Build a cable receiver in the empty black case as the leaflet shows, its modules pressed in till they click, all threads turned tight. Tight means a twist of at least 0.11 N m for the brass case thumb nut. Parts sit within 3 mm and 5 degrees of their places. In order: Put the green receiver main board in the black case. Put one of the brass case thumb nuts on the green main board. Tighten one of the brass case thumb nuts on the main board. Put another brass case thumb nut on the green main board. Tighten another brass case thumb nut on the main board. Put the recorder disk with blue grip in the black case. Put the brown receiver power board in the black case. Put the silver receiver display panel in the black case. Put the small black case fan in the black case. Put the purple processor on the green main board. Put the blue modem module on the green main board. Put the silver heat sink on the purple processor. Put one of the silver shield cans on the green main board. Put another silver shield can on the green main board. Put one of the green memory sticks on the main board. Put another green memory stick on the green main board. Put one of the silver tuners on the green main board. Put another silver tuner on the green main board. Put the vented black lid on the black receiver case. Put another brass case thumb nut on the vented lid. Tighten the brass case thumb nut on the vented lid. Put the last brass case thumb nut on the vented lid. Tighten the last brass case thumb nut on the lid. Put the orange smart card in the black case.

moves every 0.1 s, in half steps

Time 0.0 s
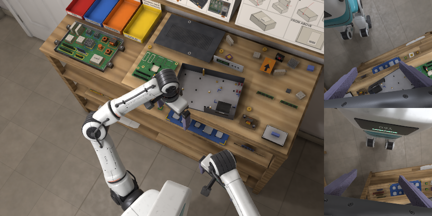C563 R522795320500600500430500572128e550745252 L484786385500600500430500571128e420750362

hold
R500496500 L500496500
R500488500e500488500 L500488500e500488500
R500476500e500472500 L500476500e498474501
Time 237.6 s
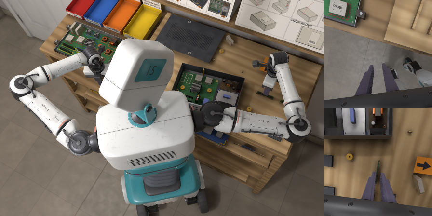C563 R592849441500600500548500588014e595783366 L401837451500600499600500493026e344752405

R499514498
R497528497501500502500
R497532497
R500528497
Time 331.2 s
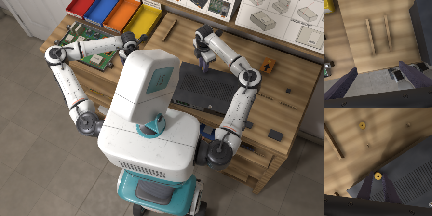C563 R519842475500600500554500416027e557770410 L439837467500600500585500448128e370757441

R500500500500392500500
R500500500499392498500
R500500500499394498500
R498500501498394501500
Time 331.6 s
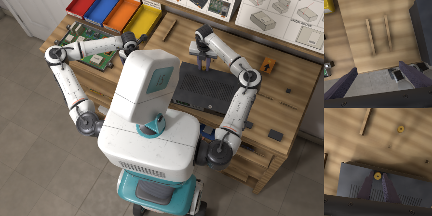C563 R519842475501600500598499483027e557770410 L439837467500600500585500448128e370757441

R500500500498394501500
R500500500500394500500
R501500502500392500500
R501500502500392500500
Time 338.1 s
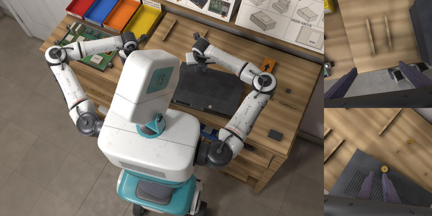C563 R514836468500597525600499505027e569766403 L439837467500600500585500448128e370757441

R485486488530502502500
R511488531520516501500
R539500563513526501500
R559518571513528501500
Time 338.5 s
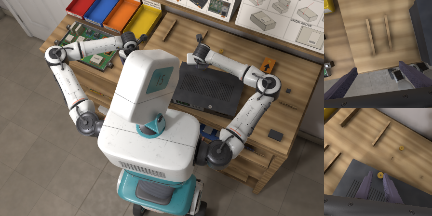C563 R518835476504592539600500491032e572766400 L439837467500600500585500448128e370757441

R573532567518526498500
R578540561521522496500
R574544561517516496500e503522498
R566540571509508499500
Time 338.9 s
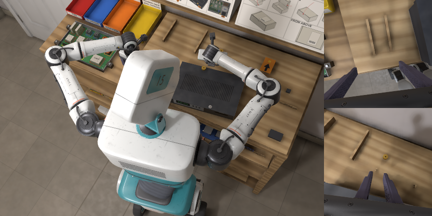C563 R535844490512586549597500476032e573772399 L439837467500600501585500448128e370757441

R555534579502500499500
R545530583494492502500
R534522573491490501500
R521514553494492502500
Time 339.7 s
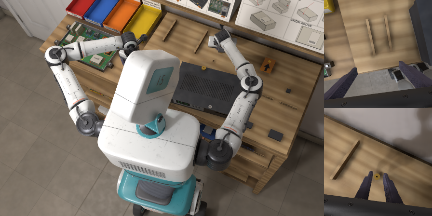C563 R545851510508589544598500482032e560779408 L439837467500600500585500448128e370758441

hold
R499512503
R499522506503500501500
R498526508
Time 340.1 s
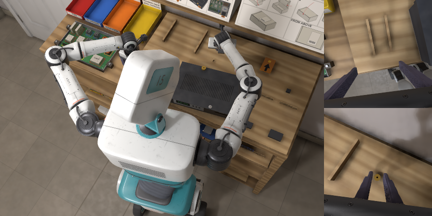C563 R545854511508589545598500482032e559780409 L439837467500600500585500448128e370758441

R500524507
hold
hold
R500500500
R502502499500500500495
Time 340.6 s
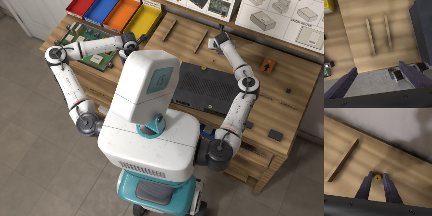C563 R545856511508589545598500482032e558782409 L439837467500600500585500448128e370758441

R500502500
hold
R500500500500500500495
hold
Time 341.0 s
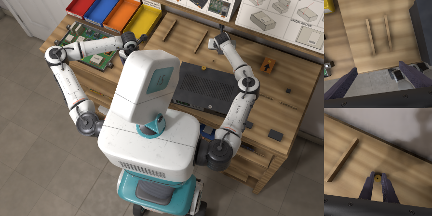C563 R545856511508589545598500482022e558782409 L439837467500600500585500448128e370758441

R500500500500500500495
hold
R500500500500500500495
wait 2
R499498498
R494488487500496500500
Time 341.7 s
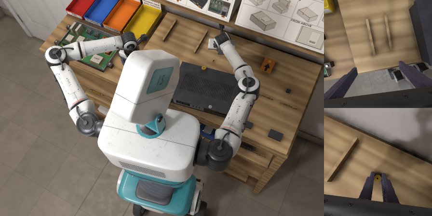C563 R545856511508589545598500482021e558782409 L439837467500600500585500448128e370758441

R487480470500492500500
R475476444500488500500
R464476420500484500500
R459474409498480501500
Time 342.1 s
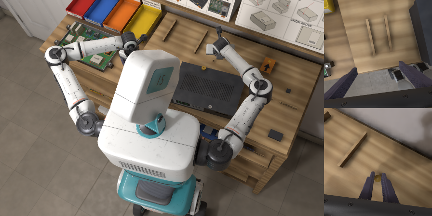C563 R540851500504588547600500491021e570778402 L439837467500600500585500448128e370758441

R464464413498480501500
R485440441497486499500
R506418465497492499500e526452474
R511416466 Le502492499
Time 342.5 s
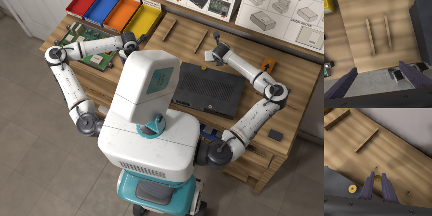C563 R536839486500588547600499502021e580770393 L439837467500600500585500448128e370758441

R508432454498498501500
R494464430498494501500
R482494411498488501500
R481506417500476500500
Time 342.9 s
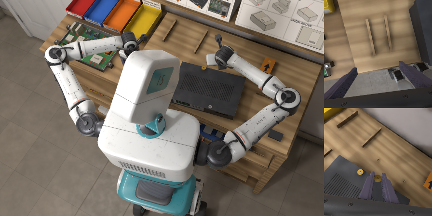C563 R535830471497589546600500507021e587766383 L439837467500600500585500448128e370757440

R482508428499468498500
R481510436497464499500
R481508438498464501500
R483506437498464501500
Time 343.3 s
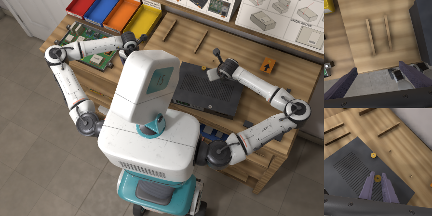C563 R531831455485589544594499533021e594768373 L439837467500600500585500448128e370757440

R481506436500464500500e518498455
R481506436500464500500e515498457
R483506437498464501500
R481508436498464501500
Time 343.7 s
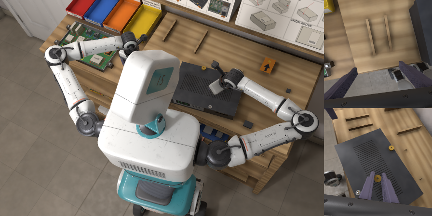C563 R527833441474589538582499558021e598768362 L439837467500600500585500448128e370757440

R481506436500464500500
R484506436499466498500
R486508439497468499500
R490514456498476501500
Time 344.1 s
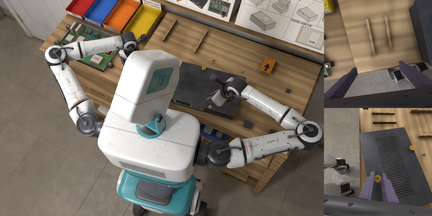C563 R523834427465589530564499577021e600770354 L439837467500600500585500448128e370757440

R493520476500486500500
R496514491500494500500
hold
hold
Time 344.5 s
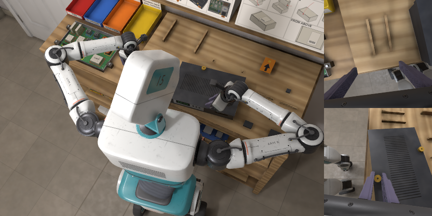C563 R522837424463589527558499581021e600772352 L439837467500600500585500448128e370757440

R500510500
R499518498497498499500
R499518498
R500514500500500500500
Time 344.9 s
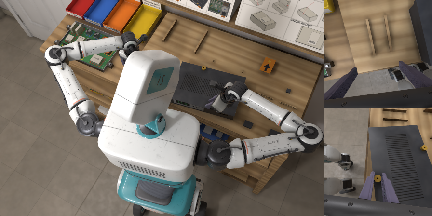C563 R522840423463589526558500582021e600772353 L439837467500600500585500448128e370757440

R500510500
hold
hold
R502502499500500500510
R502502499500500500506
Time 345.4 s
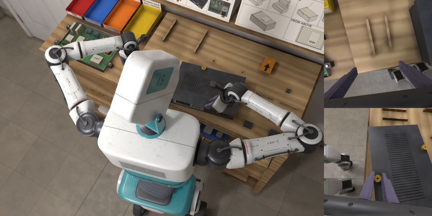C563 R522841423463589526558500582021e600773352 L439837467500600500585500448128e370757440

hold
hold
R500500500499500498500
R500498500497500495500
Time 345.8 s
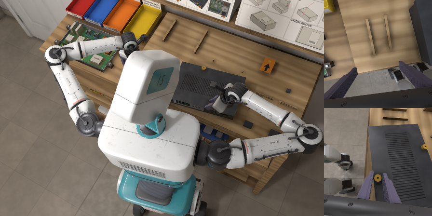C563 R522841423463589526558500582027e600773353 L439837467500600500585500448128e370757440

R500496500493500490500
R502498499488500482500
R502502499483500478500e480474571
R504502499481500474500
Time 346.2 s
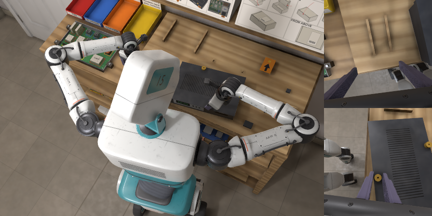C563 R522841423474595518558500582027e597769363 L439837467500600501585500448128e370756440

R506504498481500472500
R505502497481500472500
R503500498483500475500
R501504497488500482500
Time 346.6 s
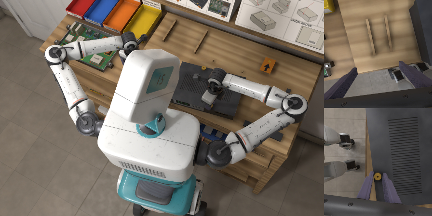C563 R524841423495600504558500582027e590765380 L439837467500600500585500448128e370756441

R501508497492500488500
hold
R502502499499500498500
R500500500
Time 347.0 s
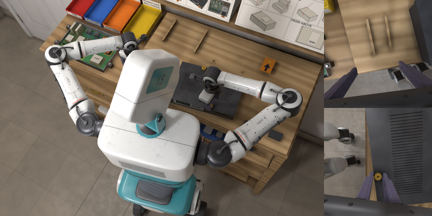C563 R524842422500600500558500582027e587764384 L439837467500600500585500448128e370756441

hold
hold
hold
R500498500500454500500
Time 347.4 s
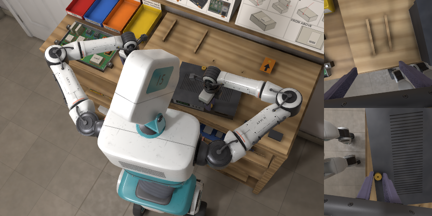C563 R524842422501600500554500584027e587764384 L439837467500600500585500448128e370756441

R500498500498408501500
R500500500498392501500e502496496
R502502499500392500500
R500500500500392500500
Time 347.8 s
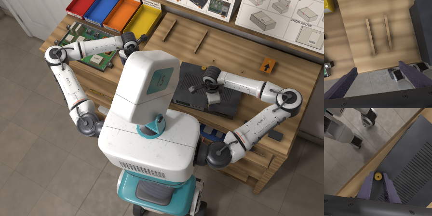C563 R524842422500600500475500597027e587764383 L439837467500600500585500448128e370757440

R500498500500392500500
R500502500500392500500
R500502500500392500500e500496500
R500500500500392500500
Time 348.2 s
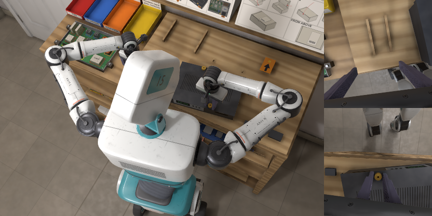C563 R524842422500600500412500547027e587765383 L439837467500600500585500448128e370757440

R500500500500390500500
R500502500500392500500
R501500502500400500495
R500500500500438500500
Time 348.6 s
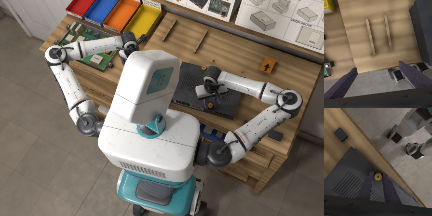C563 R524842422500600500404500473027e588766383 L439837467500600500585500448128e370757440

R500502500500478500500
hold
R500502500499500498495
hold
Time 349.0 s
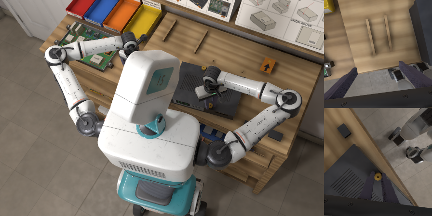C563 R524842422500600500405500468021e587766384 L439837467500600500585500448128e370757440

R500500500500502500500
hold
R500500500500500500495
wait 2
R500500500500546500500e500492500
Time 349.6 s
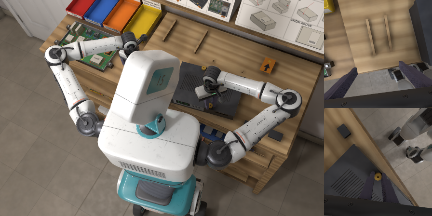C563 R524842422500600500405500469021e587766384 L439837467500600500585500448128e370757440

R500500500500590500500
R500500500500604500500
R500500500500604500500
R500500500500604500500e498496501
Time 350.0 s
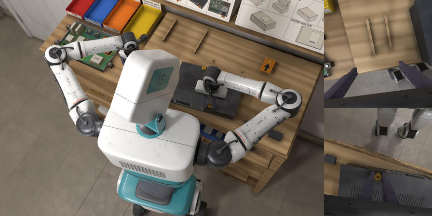C563 R524843422500600500409500541021e587766384 L439837467500600500585500448128e370756440

R500500500500606500500
R500500500500606500500
R500500500500604500500e499494498
R500500500500604500500
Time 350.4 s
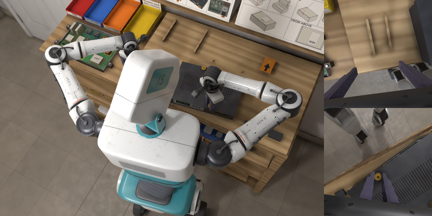C563 R524843422500600500467500594021e587765383 L439838467500600500585500448128e370757440

R500500500500606500500
R500500500500606500500
R500500500499604498500
R500500500499604498500e498494504
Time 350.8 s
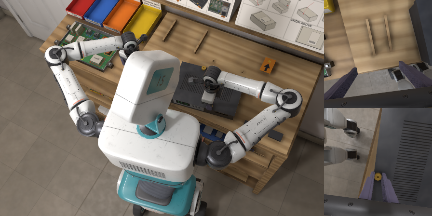C563 R524843422500600500546500589021e587765384 L439837467500600500585500448128e370757440

R500500500502606499500
R500500500502606499500
R500500500500604500500e498498501
R500500500500604500500
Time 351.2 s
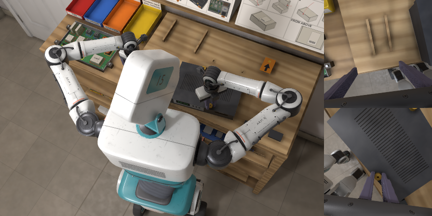C563 R524843422500600500596500529021e587764384 L439837467500600500585500448128e370756440

R500500500500606500500
R500500500500606500500e498496501
R500500500500604500500
R500500500500604500500
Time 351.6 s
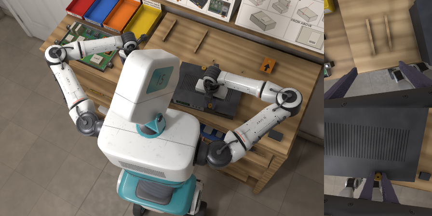C563 R524843422500600500587500450021e587764384 L439837467500600500585500448128e370756441

R500500500500606500500e499494498
R500500500500606500500
R500500500499604498500
R500500500499604498500
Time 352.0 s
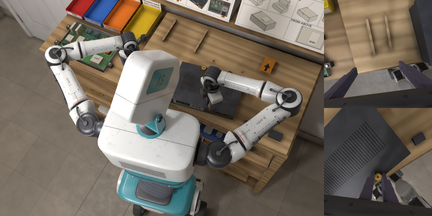C563 R524843422500600500524500403021e587763384 L439837467500600500585500448128e370757440

R500500500500598500510e497494502
R500500500500562500507
hold
hold
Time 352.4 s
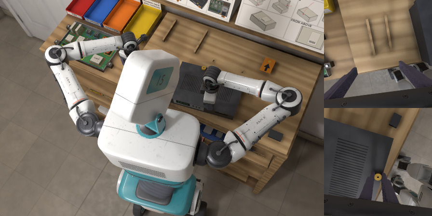C563 R524843422500600500477500403021e587762384 L439837467500600500585500448128e370756440

hold
hold
R500500500500492500500
R500498500500456500500
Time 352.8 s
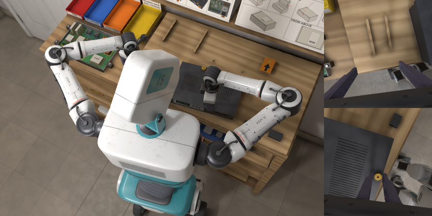C563 R524843422500600500480500402028e587762384 L439837467500600500585500448128e370756440

R500498500500416500500
R500498500500398500500
R502500499500396500500e498500501
R502500499500396500500
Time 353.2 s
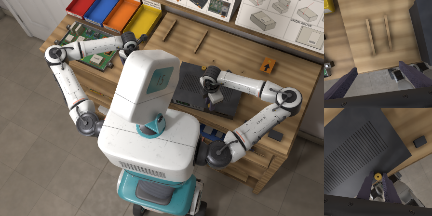C563 R524842422500600499549499413028e587763384 L439837467500600500585500448128e370756440

R500500500500394500500
R500500500500394500500
R500500500500394500500e498500501
R500500500500396500500
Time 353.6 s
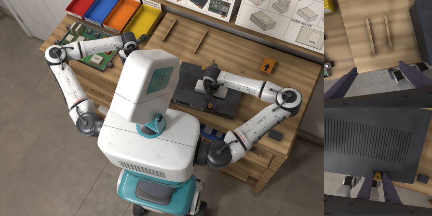C563 R524842422501600500597499475028e587764384 L439837467500600500585500448128e370756440

R498500501501396502500
R500500500498394501500
R500500500498394501500e500498500
R500500500500396500500
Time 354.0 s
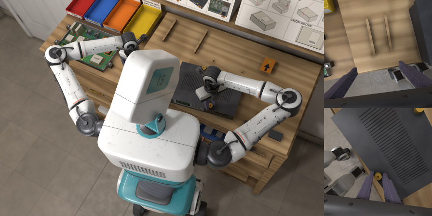C563 R524842422500600499585500553028e587764384 L439837467500600500585500448128e370756440

R500500500500396500500
R500500500500394500500
R500500500500394500500e502500499
R500500500500396500500
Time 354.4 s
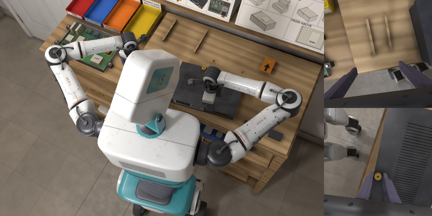C563 R524842422500600500520500598028e587765384 L439837467500600500585500448128e370756440

R500500500498396501500
R500500500498396501500
R500500500500396500500e498500501
R500500500500394500500
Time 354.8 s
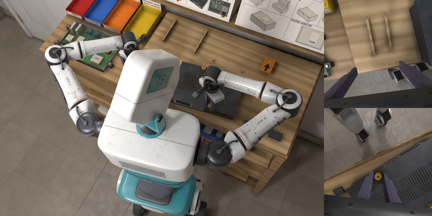C563 R524842422500600500443500583028e587765384 L439837467500600500585500448128e370756440

R500500500500394500500
R500500500500396500500e500498500
R500500500500396500500
R500500500500394500500
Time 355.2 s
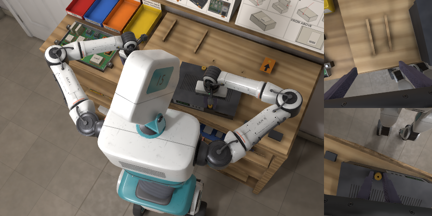C563 R524842422500600500401500516028e587766383 L439837467500600500585500448128e370756440

R500500500500402500495
R500502500500440500500
R500502500500480500500
hold
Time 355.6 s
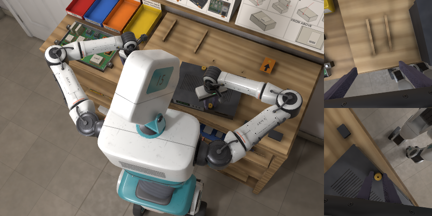C563 R524843422500600500405500469028e588767383 L439837467500600500585500448128e370756440

hold
R500500500500500500495
hold
hold
hold
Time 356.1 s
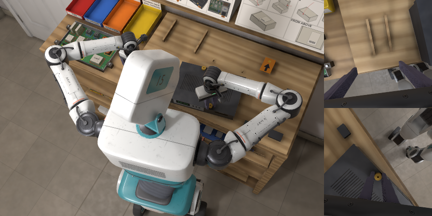C563 R524843422500600500405500469021e588767383 L439837467500600500585500448128e370756440

R500500500500546500495e497494502
R500500500500590500500
R500500500500604500500
R500500500500604500500e498494501
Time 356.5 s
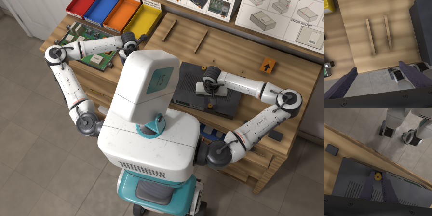C563 R524843422500600500403500523021e587766383 L439837467500600500585500448128e370756440

R500500500500604500500
R500500500500604500500
R500500500500606500500
R500500500500606500500e497498502
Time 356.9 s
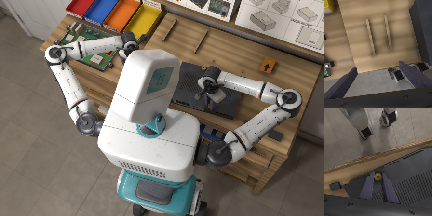C563 R524843422500600500449500586021e587766384 L439837467500600500585500448128e370756440

R500500500500604500500
R500500500500604500500
R500500500500606500500e498494501
R500500500500606500500
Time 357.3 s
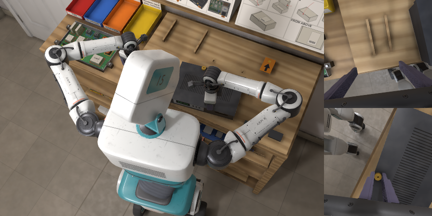C563 R524843422500600500527500596021e587765384 L439837467500600500585500448128e370756440

R500500500500604500500
R500500500500604500500
R500500500500606500500e497496502
R500500500500606500500
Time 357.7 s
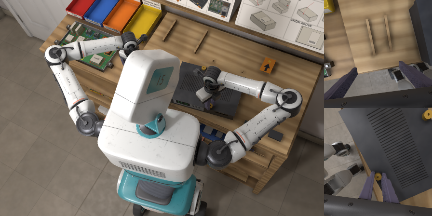C563 R524843422500600500588500547021e587765384 L439837467500600500585500448128e370756440

R500500500500606500500
R500500500500604500500e497496502
R500500500500604500500
R500500500500606500500
